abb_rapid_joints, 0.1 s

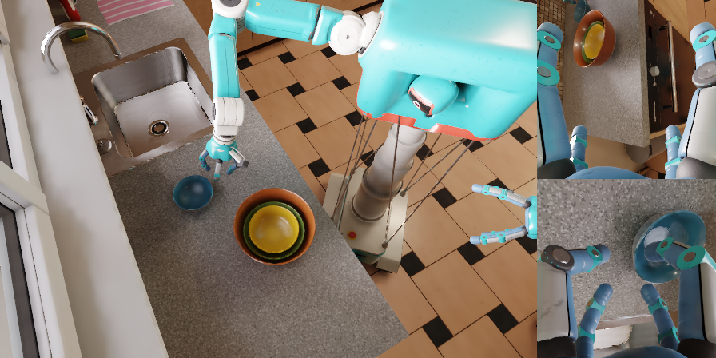R joints 28 99 -41 111 -102 65 -74, 401 -544 113, 25 -17 -95, 19 -96 22, 45, tips 0 -29 123, 30 0 123, 0 29 123, -29 0 123. L joints 56 45 -27 101 -69 79 -139, 436 95 284, -13 -82 -56, -96 24 -13, 126, tips 0 73 123, 73 0 123, 0 -73 123, -73 0 123. Torso joints 512. Camera 844 -239 954, -47 -16 -87, -29 96 -2
T_ROB_R: MoveAbsJ [28.2,98.7,-41.0,110.7,-102.2,64.8,-73.7], vmax, fine, tool0;
T_ROB_R: g_MoveTo 44.7;
T_ROB_R: Set_thumb [0.0,-28.7,122.6];
T_ROB_R: Set_index [30.3,0.0,123.1];
T_ROB_R: Set_middle [0.0,29.5,123.1];
T_ROB_R: Set_ring [-29.0,0.0,123.2];
T_ROB_L: MoveAbsJ [55.5,45.3,-27.5,101.1,-68.7,78.8,-139.2], vmax, fine, tool0;
T_ROB_L: g_MoveTo 126.1;
T_ROB_L: Set_thumb [0.0,72.7,123.1];
T_ROB_L: Set_index [72.8,0.0,123.1];
T_ROB_L: Set_middle [0.0,-72.8,123.1];
T_ROB_L: Set_ring [-72.8,0.0,123.1];
Set_torso [512.1];

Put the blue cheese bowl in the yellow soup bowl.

T_ROB_R: MoveAbsJ [26.8,98.0,-41.9,108.1,-103.1,63.3,-72.6], vmax, fine, tool0;
T_ROB_R: g_MoveTo 45.2;
T_ROB_R: Set_thumb [0.0,-27.9,122.5];
T_ROB_R: Set_index [29.2,0.0,123.0];
T_ROB_R: Set_middle [0.0,29.3,123.2];
T_ROB_R: Set_ring [-28.5,0.0,122.8];
